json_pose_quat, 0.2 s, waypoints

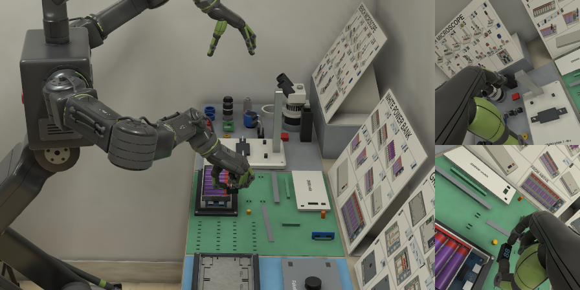R 435 -258 855, 2 4 -100, 99 -15 1, 15, tips 18 26 107, 18 66 108, 7 45 65, -10 42 57, -22 41 52. L 490 67 1117, 0 0 -100, -100 0 0, 96, tips 15 12 123, 21 -106 124, 4 -106 125, -13 -107 122, -28 -104 102. Base. Camera 112 -1842 1743, 16 89 -43, 98 -17 1
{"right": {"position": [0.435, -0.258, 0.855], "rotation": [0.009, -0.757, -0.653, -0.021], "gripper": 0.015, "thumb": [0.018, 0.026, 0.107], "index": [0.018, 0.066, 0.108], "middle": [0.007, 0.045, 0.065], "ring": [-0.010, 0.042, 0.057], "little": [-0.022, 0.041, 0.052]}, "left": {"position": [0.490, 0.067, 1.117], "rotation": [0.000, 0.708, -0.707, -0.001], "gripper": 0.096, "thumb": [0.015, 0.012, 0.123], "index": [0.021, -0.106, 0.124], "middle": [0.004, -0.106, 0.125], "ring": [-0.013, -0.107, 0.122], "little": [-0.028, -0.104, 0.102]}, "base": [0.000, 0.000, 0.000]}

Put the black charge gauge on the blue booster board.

{"right": {"position": [0.414, -0.227, 0.849], "rotation": [0.014, -0.774, -0.633, -0.021], "gripper": 0.000, "thumb": [0.018, 0.029, 0.105], "index": [0.019, 0.060, 0.106], "ring": [-0.010, 0.041, 0.058], "little": [-0.021, 0.041, 0.052]}, "left": {"rotation": [-0.001, 0.708, -0.707, -0.001]}}
